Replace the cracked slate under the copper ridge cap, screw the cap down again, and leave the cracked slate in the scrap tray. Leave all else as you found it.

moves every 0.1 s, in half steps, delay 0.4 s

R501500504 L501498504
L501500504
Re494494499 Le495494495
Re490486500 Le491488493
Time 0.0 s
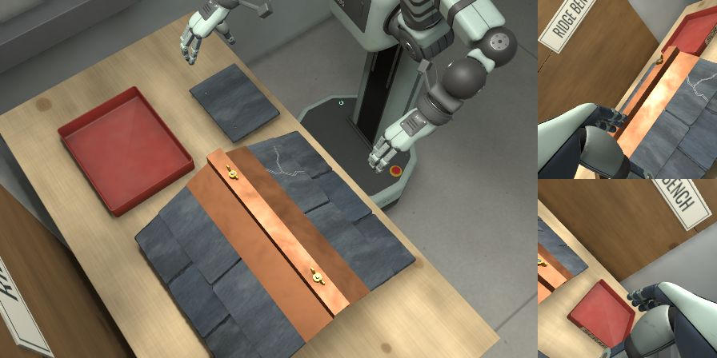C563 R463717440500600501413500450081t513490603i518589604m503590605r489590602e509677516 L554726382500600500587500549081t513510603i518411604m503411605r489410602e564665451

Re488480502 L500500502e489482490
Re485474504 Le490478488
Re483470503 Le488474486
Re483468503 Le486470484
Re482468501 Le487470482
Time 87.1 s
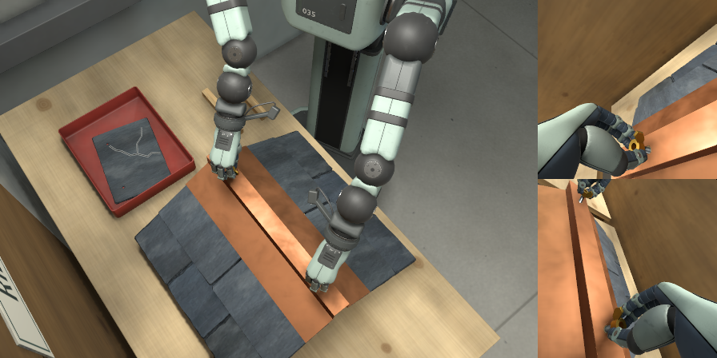C563 R472758389501600500468500405010t513525605i519547605m504547605r490541602e467662464 L517758329500600500553500585011t513476605i517452606m504453605r490458602e555673406

R499508504 L499506504
R500506502 L500504502
Li500505498r500502499
Rt500512497m500496499 L502500502500498500500t499488497
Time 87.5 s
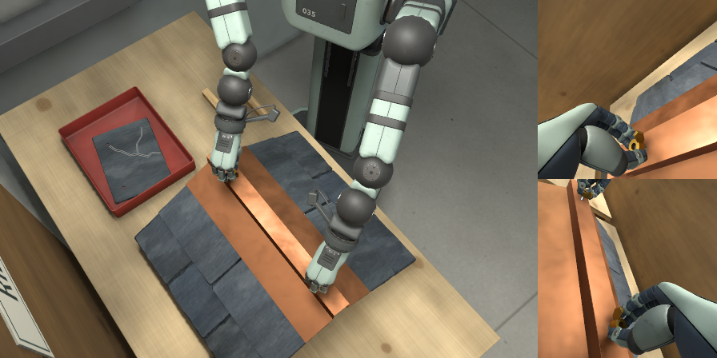C563 R472760389501600500468500405010t513525605i519548605m504547605r490541602e467663463 L517761329500600500553500585011t513476605i517452606m504453605r490458602e554674405

Li500506498
hold
Rt500507498i499495499m500498499 Lt499493498i500503499m500502499
Rt500501500i500499500m500500499 Lt500499500i500501500m500501500r500501500
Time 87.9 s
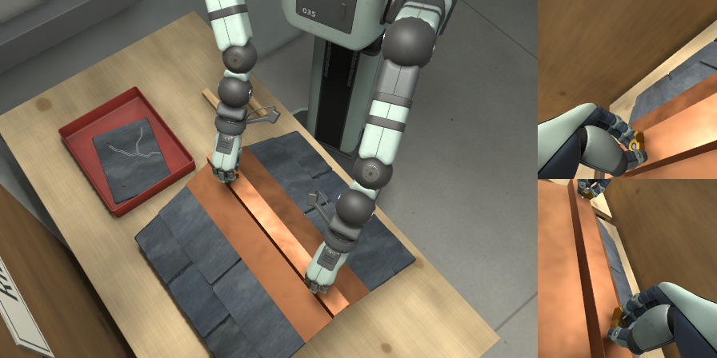C563 R472761389501600500468500405010t514525605i519547605m504547605r490541602e467664462 L516762329500600500553500585011t513476605i517452606m504453605r490458602e554675405

Rt500499500i500501500m500501500r500501500 Lt500501500i500499500m500499500r500499500
Lt500501500
Rt500499500i500501500m500501500r500502500 Lt500501500i500499500m500499500r500498500
Ri500501500m500502500r500502500 Lt500501500i500499500m500498500r500498500
Rt500496500i500505500m500505500r500505500 Lt500504500i499495500m500495500r500495500
Rt500493499i500511499m500510500r500507499 Lt500506500i500490500m500489500r500490500
Rt500491499i499513499m500512500r500516500 Lt500508500i500488500m500487500r500483500
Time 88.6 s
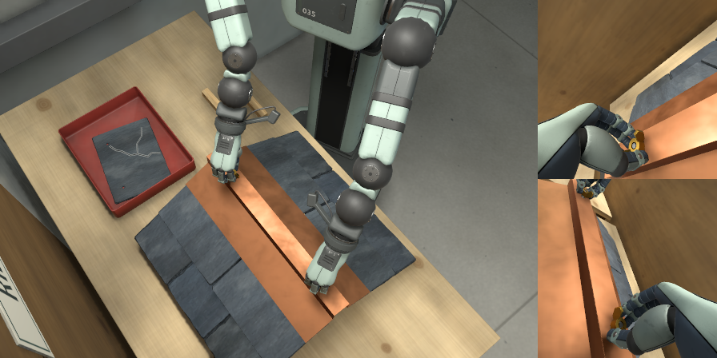C563 R472762389501600500468500405013t513523605i519549606m503548605r490542602e467664462 L517762329500600500552500585014t513478605i518450606m504452605r489457602e554675405

Rt500492500i499511500m500512501r500518500 Lt500507500i500490500m500489500r500487500
Rt499496500m500507500 Lt500504500r500490500
Rt499500500m500504500r500507500 Lt500501500r500493500
hold
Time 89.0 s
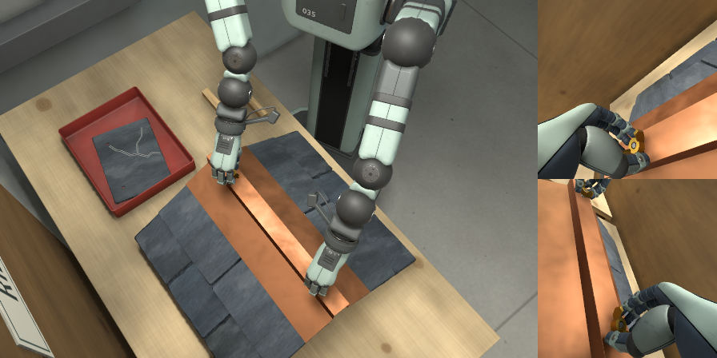C563 R472762389501600500468500405025t513518605i519556605m503555605r490548602e467664462 L517762329500600500552500585026t513482605i518443606m504444606r489450602e554675405

Rt500501500
R499490504 L499490504t500499500
R499472504 L499472504
R499460504494500501500 L501460504495502505500
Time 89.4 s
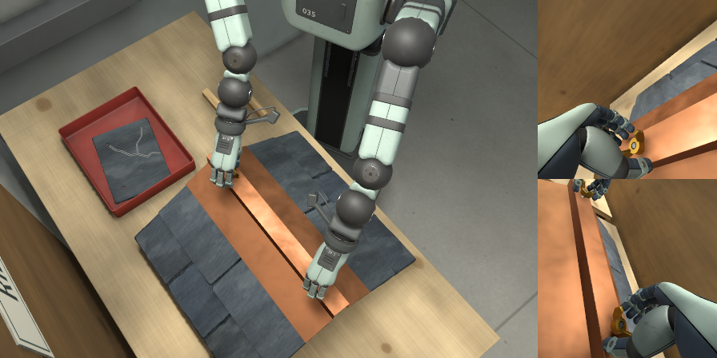C563 R472762389501600500468500405039t512513604i518564606m503564605r490564602e467664462 L517762329500600500552500585039t513487605i518436606m504436606r489436602e554675405

R501462508479500503500 L505460507485502516500
R500466510469500501500 L507464507476502523500
R500468510465500501500 L507466507474502524500
R499476508471500502500 L505474507481502519500
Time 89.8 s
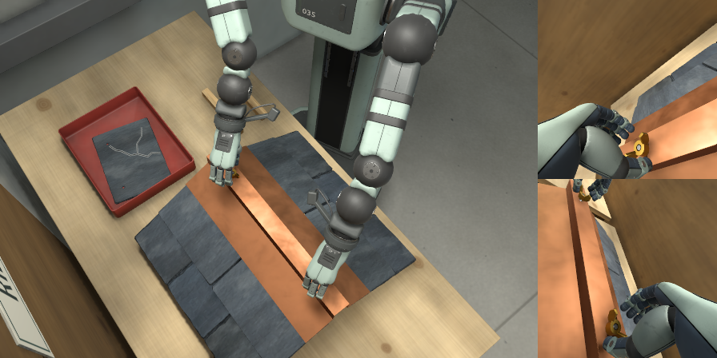C563 R472758388501600499468499405039t513514604i518565606m503565605r490565602e467663464 L516758329499600499553501585038t513486605i518436606m504436606r489435602e554673406

R499488506486500502500 L501488504490500511500
hold
L500500502
hold
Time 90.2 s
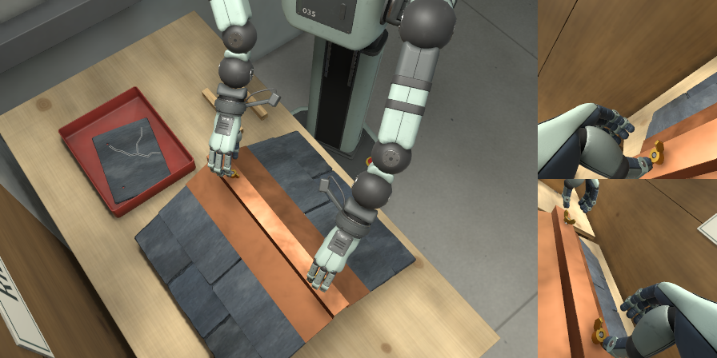C563 R472751389499597477468478408039t513514604i518565606m503565605r490565602e466658469 L517750330483597484552523582038t513486605i518436606m504436606r489435602e560667409

Rt503501500i500503500
Rt522513499i501516499m500508502r500503501
Rt540531489i502535492m500528501r499512501
Rt541548475i504543484m500547493r497539494
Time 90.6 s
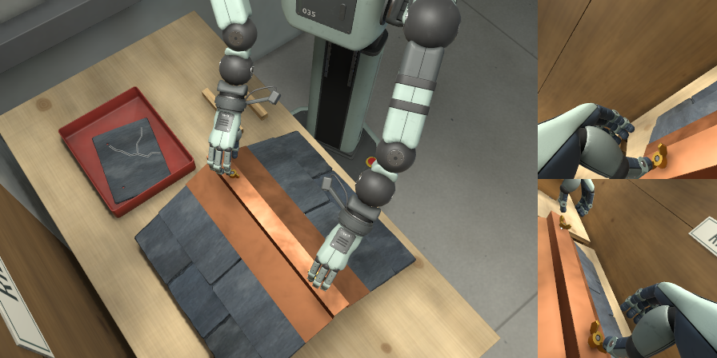C563 R471750389498596474468474409039t513514604i518565606m503565605r490565602e466657470 L517750329480596481551526582038t513486605i518436606m504436606r489435602e562666409

Rt520555464i504537480m501549483r497544487
Rt496546467i502519486m501531484r497536484
Rt488528479i501507493m501514490r498518488
Rt493511492i499501498m500507493r499508493
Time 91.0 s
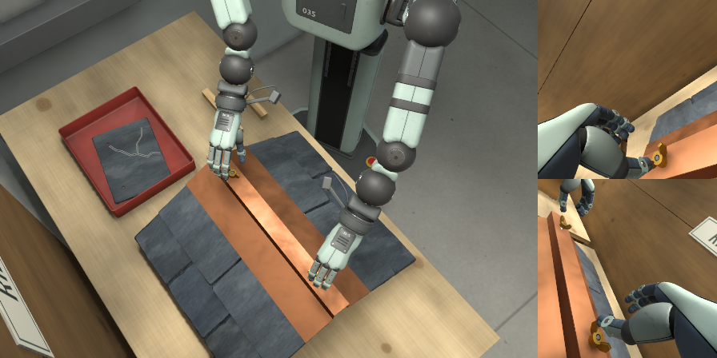C563 R472750390498596474468474409042t544532601i519589602m503583608r489573603e466657470 L517750330480596481551526582038t513486605i518436606m504436606r489435602e562666409

Rt496498502i495486512m499489507r500499500
Rt494484509i492458522m499446514r502466514
Rt486472510i493434519m501418490r504428501
Rt477463503i497441507m502430466r505425471
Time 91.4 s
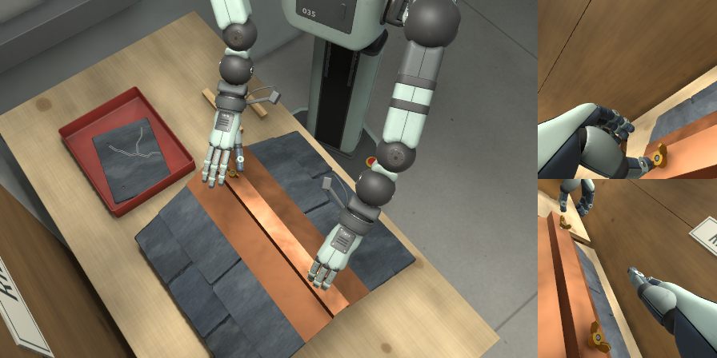C563 R471750389498596474468475409024t552584564i522616586m504624591r486616588e466657470 L517750329480596481551526582038t513486605i518436606m504436606r489435602e562666409

Rt476468496i500465499m504466463r504454457
Rt483478495r502486468
Ri500496499m500498494
Rt495495499m500499495r501499495
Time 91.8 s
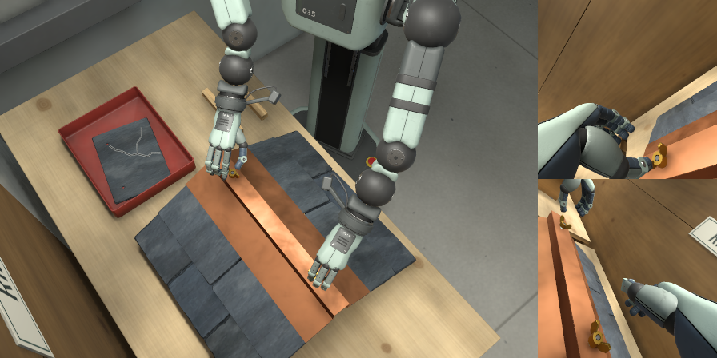C563 R471750389498596474468475409000t540566573i513567608m501555595r488562597e466657470 L517750329480596481551526582038t513486605i518436606m504436606r489435602e562666409

Rt498498499m500500496 Lt502499500i500497500
Ri500498499r500500499 Lt522488499i501485499m500491502r500497500
Rt499499499 Lt540469489i503464492m500477502r499486501
Ri500499500 Lt541452475i504455483m500450490r498463494
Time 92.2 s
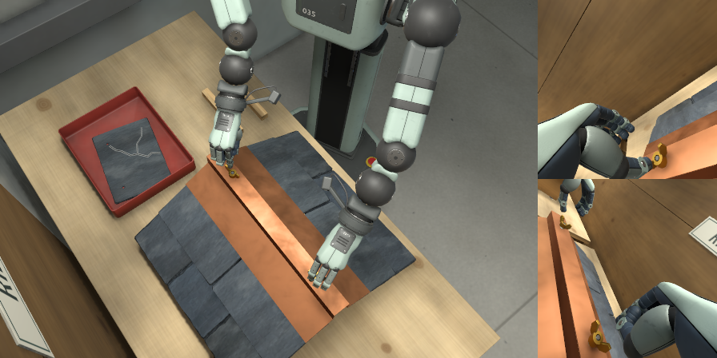C563 R472750389498596474468475409000t520539569i514543606m505537566r491534557e466657470 L517750329480596481551526582038t513486605i518436606m504436606r489435602e562666409

Ri500499500 Lt520444463i504461478m500448481r496452483
Lt493452465i502479484m500462478r497462480
Ri500499500 Lt489473480m500483486
Lt492490493i499502501m500498498r500497498
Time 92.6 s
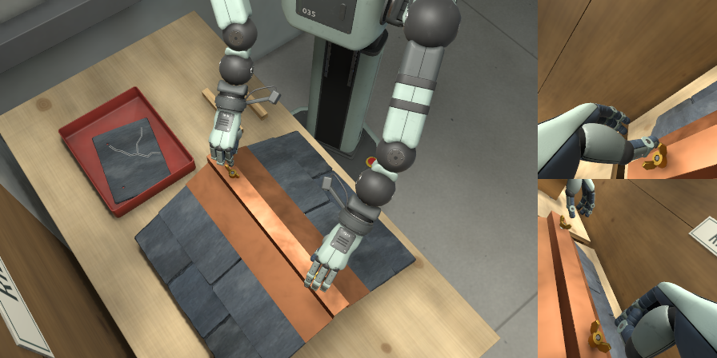C563 R471750389498596474468475409000t518537568i514540604m505537563r492534556e466657470 L517750329480596481551526582041t544468601i519410603m503419608r489425603e562666409

Lt499504503i495518515m500514510r501507506
Ri500501500 Lt495515509i492545523m500558517r502540517
Lt487527510i494565518m501583490r504573499
Lt477535503i497556507m502570465r505573467
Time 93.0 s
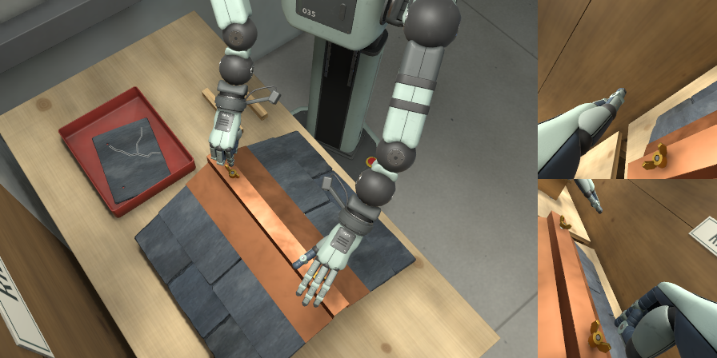C563 R471750389498596474468475409000t518537568i515540604m505537563r492534556e466657470 L517750329480596481551526582026t551415564i522381584m503373587r485381584e562666409

Ri500501501 Lt475532496m502534463r505543457
Ri500501500 Lt482523496i500512498r502513471
Lt489512496i500506498m500502494
Ri500501501 Lt495503497i501506498m500500495r500500495
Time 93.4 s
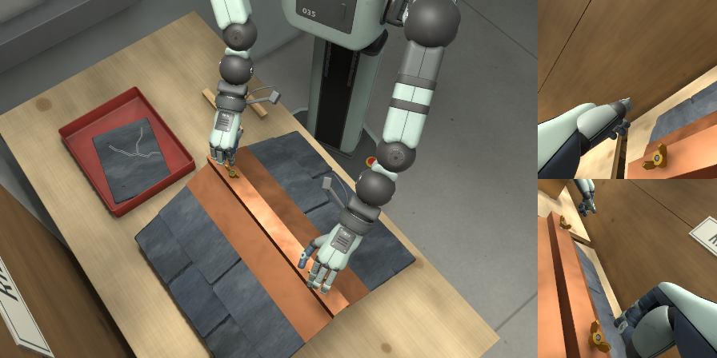C563 R471750389498596474468475409000t518537568i515538604m505537563r492534556e466657470 L517750329480596481551526582000t541433574i514434608m503446595r488440596e562666409

R492510497 L497510495t497502498
R480536485498498500500 L491534480502502500500t499502499
R476550482 L490550474
R485546490 L492546485
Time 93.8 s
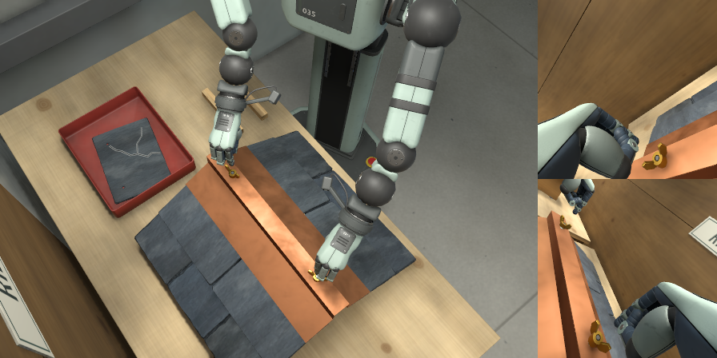C563 R472750389498596474468475409000t518537568i515539604m505537563r492534556e466657470 L517750329480596481551526582000t519461569i514457605m505464565r492467558e562666409

R493530505 L493528503
R492510525 L489508521
R492500537 L487500532
R500498538 L492496537
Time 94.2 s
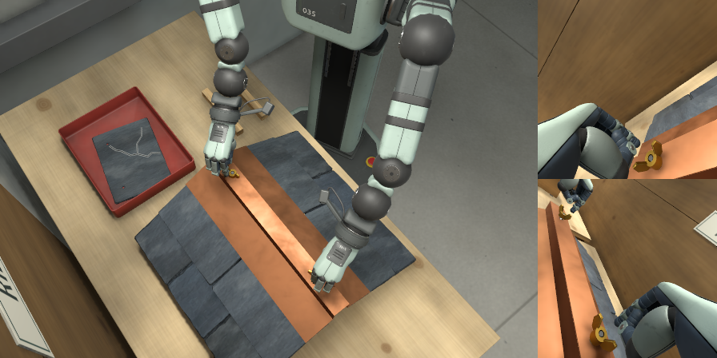C563 R468758386499596473469474408000t518537568i515540605m505537563r492534556e463662466 L516758325480596483552525582000t518463568i515460604m505463562r492466555e561672404

R513500532 L505500535
R525502522i499500500 L518500529i499498501
R534500513i499500500 L529500523
R538498504i500498499 L537500512
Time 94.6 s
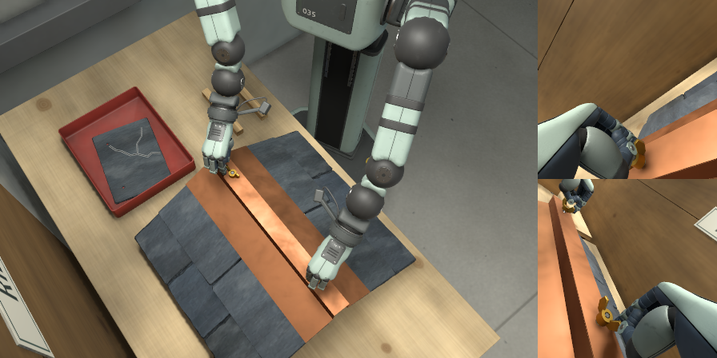C563 R467761391499596473469474409000t518537568i515540605m505537563r492534556e461664465 L514761329480596482552526582000t518463568i515460604m505463562r492466555e559673404

R536500489 L539500498i501504499
R526500476 L533500483i501506498
R515500466i500501500 L525500469i501506498
R502500464 L512500463i500505498
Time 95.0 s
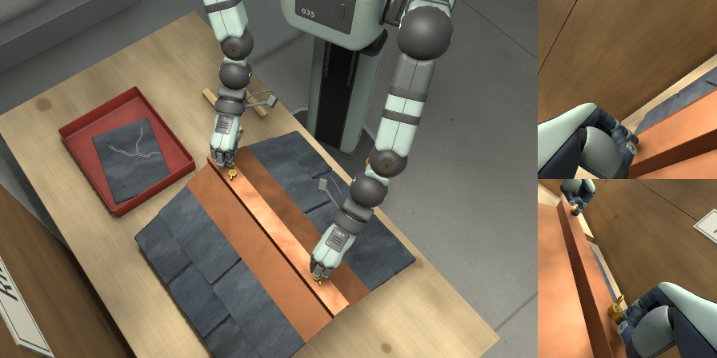C563 R471761395499596473469474409000t518537568i514544606m505537563r492534556e464662466 L517761334480596482552526582000t518463568i513453606m505463562r492466555e560670406

R487500468i499502501 L495502465i500504499
R471500475i499503502 L480502471i500503499
R465500489 L471500481i500500501
R463500504i500499500 L464498496
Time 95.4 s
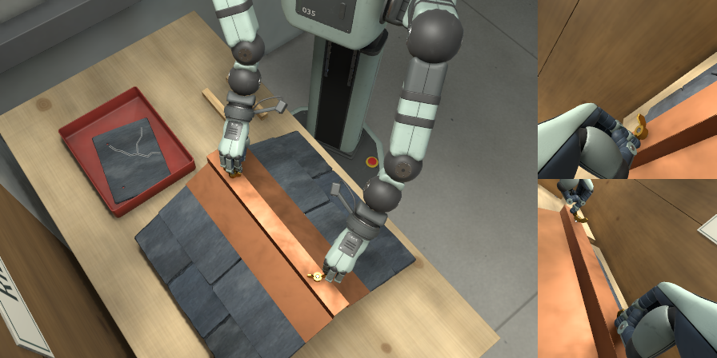C563 R476761390499596473469474409000t518537568i515539604m505537563r492534556e468663463 L523760331480596482552526582000t518463568i515462604m505463562r492466555e564671405

R467500517i500499500 L464498511i499498501
R475498531 L468498523i500499500
R486498538i500501500 L476496535i500498500
R500498540e490494513 L492496541i500498501
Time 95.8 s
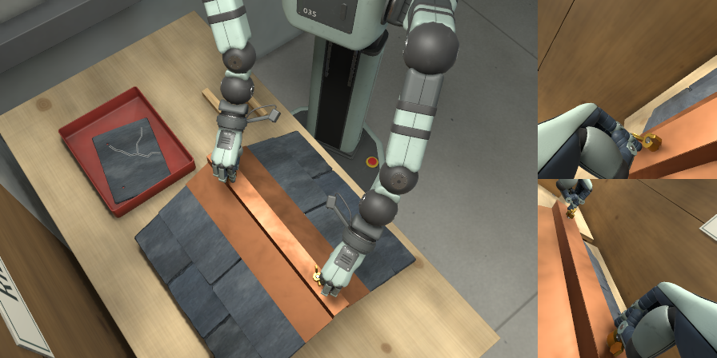C563 R471761385499596473469474408000t518537568i515539604m505537563r492534556e465665462 L519761325480596482551526582000t518464568i515465603m505463562r492466555e562675402

R515500537e501496504 L506498541i499498501
R528500527i500501500e515498496 L521498536i499497501
R536498514 L531498523
R537498498 L537500508
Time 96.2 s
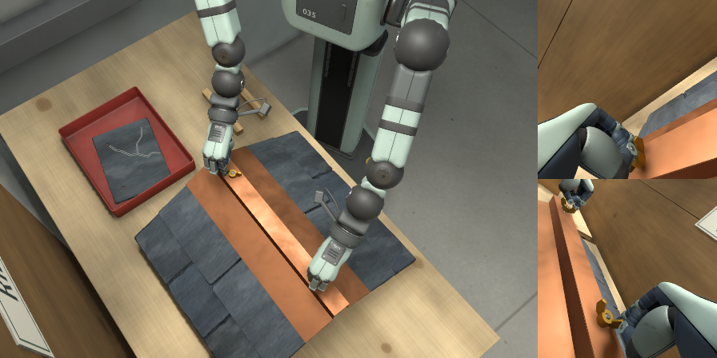C563 R467761391499596473469474409000t518537568i515540604m505537563r492534556e461664465 L514761329480596482551526582000t518464568i515462604m505463562r492466555e559674404

R531500483 L535500493i500502499
R522500473 L530500478i500503499
R509500467i499502501 L517500468
R495498465i499504501 L503500466
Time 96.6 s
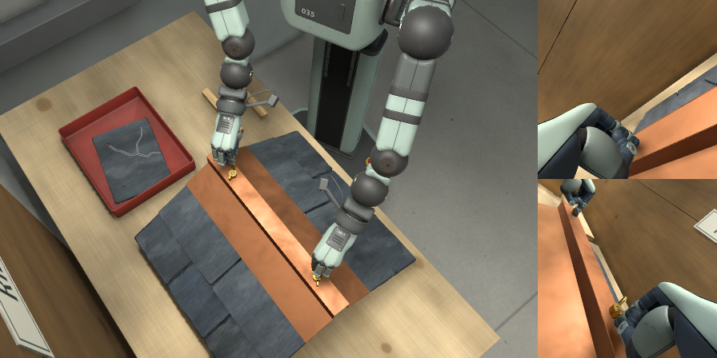C563 R472761395499596473469474409000t518537568i515539604m505537563r492534556e464662466 L518761335480596482552526582000t518463568i514457606m505463562r492466555e560670406

R482498471i499502501 L491498468i500499500
R469500481i499504501 L478498474
R464500495i499505502 L468498485
R462500508i499505502 L464498498i499497501
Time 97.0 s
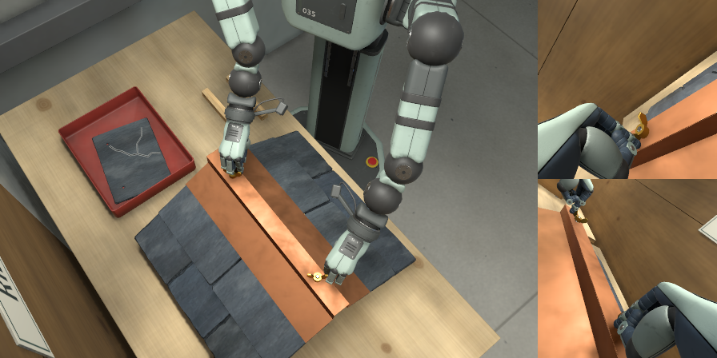C563 R476761389499596473469474409000t518537568i515537604m505537563r492534556e468664462 L523761330480596482552526582000t518463568i515462604m505463562r492466555e564671404

R468500521 L466498513
R479500533 L469498528i499496501
R492500539 L480498537i499496501
R504500539 L496498542i499496501
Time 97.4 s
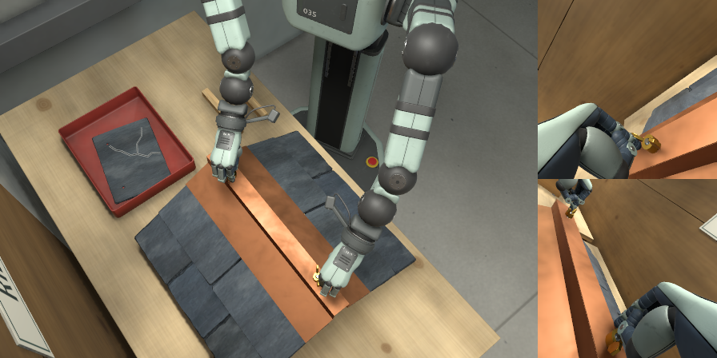C563 R470761385499596473469474408000t518537568i515540604m505537563r492534556e465666462 L519761325480596482551526582000t518464568i515464603m505463562r492466555e562675402

R517500535 L510498540
R531498525 L523498534i499497501
R537498510i500497499 L531500521
R535498493 L536500505i499498501
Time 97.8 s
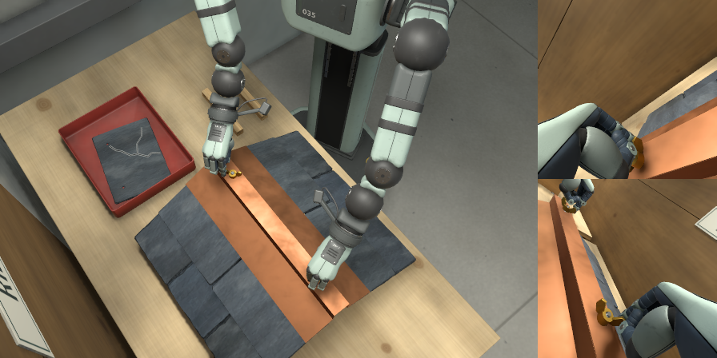C563 R467761391499596473469474409000t518537568i514544606m505537563r492534556e461664465 L514761329480596482551526582000t518463568i514460604m505463562r492466555e559674404

R531500481i500496499 L534500489
R523500471 L530500478i500501500
R509500465i500497499 L519500469i500501499
R493498465 L504500464i500501500
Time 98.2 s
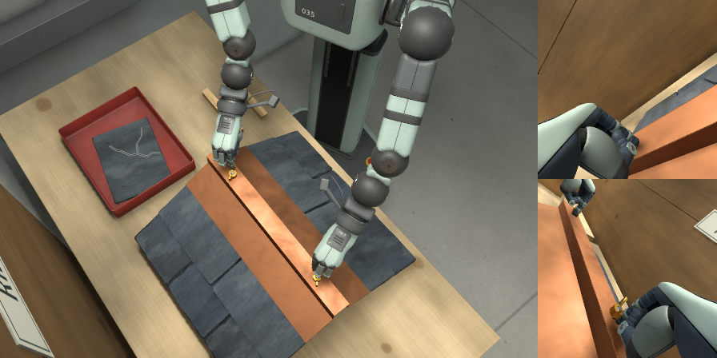C563 R472761395499596473469474409000t518537568i514544606m505537563r492534556e465662465 L518761335480596482552526582000t518463568i514456606m505463562r492466555e561670406

R478500470 L487500466i500501500
R469500481 L473500476i499499501
R464500495i499503501 L465498489
R464500511i499504501 L463498502i499496501
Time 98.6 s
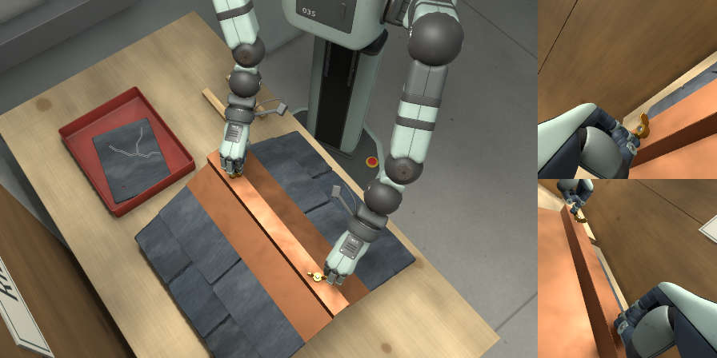C563 R475761389499596473469474408000t518537568i515537604m505537563r492534556e468664462 L523761330480596482552526582000t518463568i515461604m505463562r492466555e564672404

R468498523i499505502 L467498517
R478498535i499502501 L475498531i499498501
R494498540i500501500 L486496538i499498501
R508500540i500500499 L500496540i500501500
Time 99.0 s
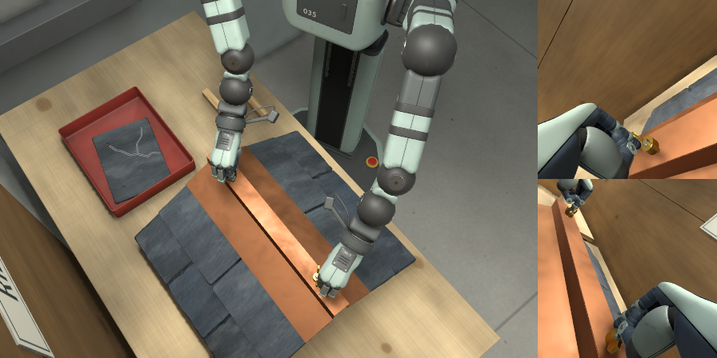C563 R470762385499596473469474408000t518537568i515537603m505537563r492534556e465666462 L518762325480596482551526582000t518463568i515462604m505463562r492466555e562675402

R521500532i500499499 L513498536i499500500
R531500521i500501500 L526498528i500502499
R536498505 L534500515
R536498491 L536500500i500503499
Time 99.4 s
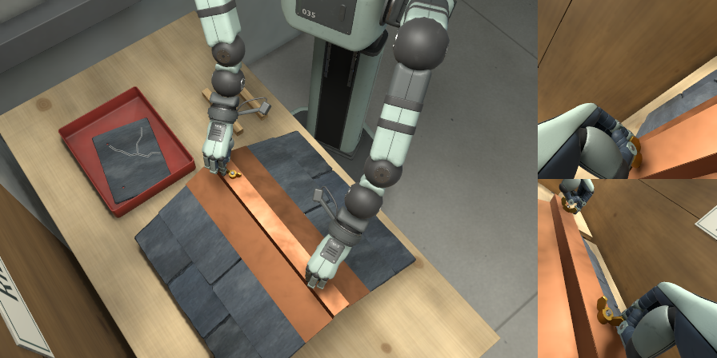C563 R467762392499596473469474409000t518537568i514542605m505537563r492534556e462664465 L514762330480596482551526582000t518463568i514456606m505463562r492466555e559673404

R529498480 L534500487i500504499
R517500470 L528500476i500505499
R504498464i499503501 L517500466i500504499
R489498466i499503501 L502500462i500503499
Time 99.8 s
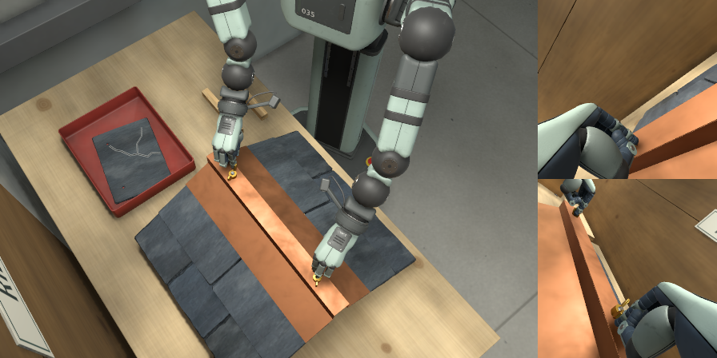C563 R473762395499596473469474409000t518537568i514540605m505537563r492534556e466662465 L518762335480596482552526582000t518463568i514455606m505463562r492466555e561670406

R478500474i499503501 L487500468
R468500485i499504501 L473500478
R462500500i499505501 L465498491
R463500515 L463498506
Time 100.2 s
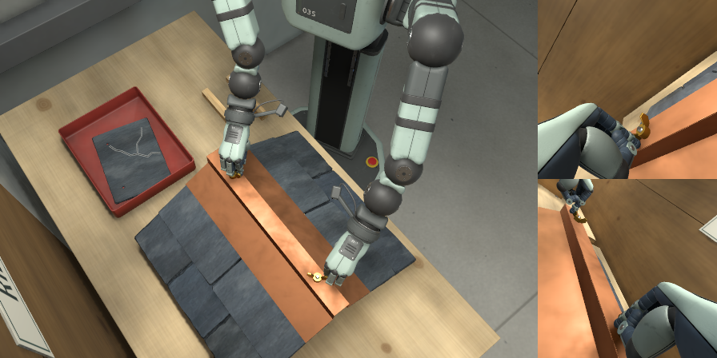C563 R475762388499596473469474408000t518537568i515538604m505537563r492534556e469664462 L523762329480596482552526582000t518463568i515462604m505463562r492466555e564672404

R472500526i499505502 L467498519i499498501
R485498534i499506502 L477496529i499497501
R497498534i500499500 L489496533i499497501
R505498531 L499496534
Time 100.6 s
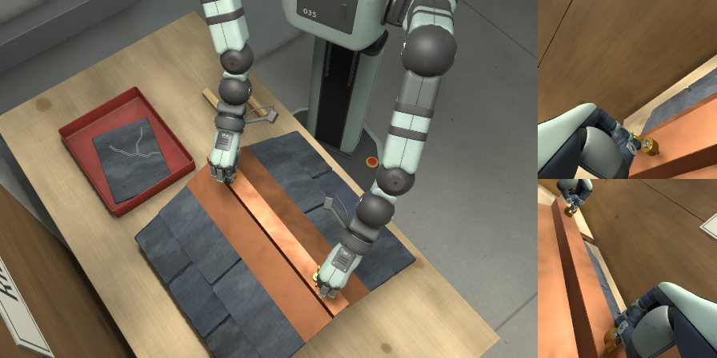C563 R470762385499596473469474408000t518537568i514540604m505537563r492534556e465666462 L518762325480596482551526582000t518463568i515463603m505463562r492466555e562676402

R512498526i501494498 L506498529
R515498519i501494498 L510498524
R518500513 L513500520i500503499
R521500511i501496499 L516500517i501506498
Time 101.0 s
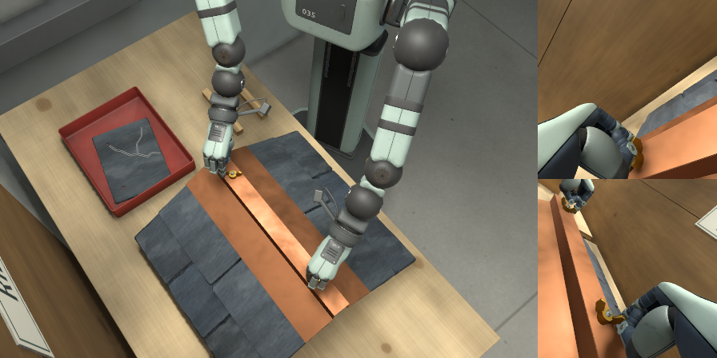C563 R467762391499596473469474409000t518537568i513546606m505537563r492534556e462664465 L514762329480596482551526582000t518463568i514458605m505463562r492466555e559674404

R521500509 L518498513i501508498
R519498507i500497499 L519498511i501506498
R517498505i500496498 L517500507i501507498
R516500502i501494498 L516500504i502510497
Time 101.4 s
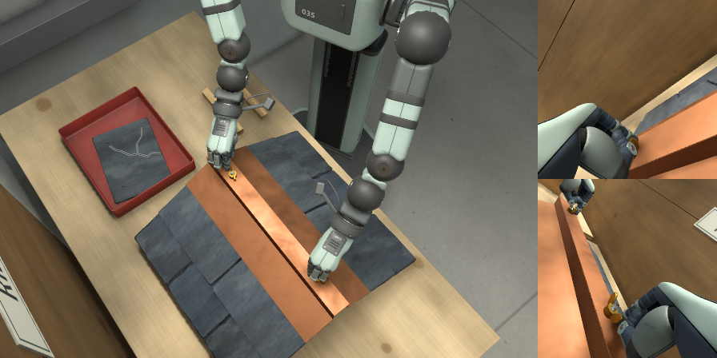C563 R469762394499596473469474409000t518537568i514542605m505537563r492534556e464663465 L515762333480596482552526582000t518463568i513453606m505463562r492466555e560671406

Ri501495498 Li502512496
hold
Ri501494498 Li501513496
Ri501494498 Li501513495
